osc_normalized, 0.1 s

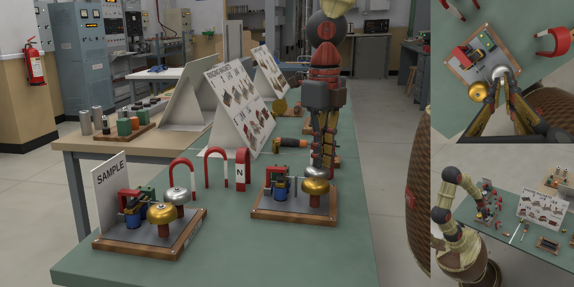R 387 -20 100, 0 -1 -100, -65 -76 0, 7. Base. Camera 444 798 400, 21 -93 -31, -98 -20 -5

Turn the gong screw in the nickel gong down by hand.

[0.009, 0.005, 0.000, 0.003, 0.002, -0.324, 1.00, 0.000, 0.000, 0.000]
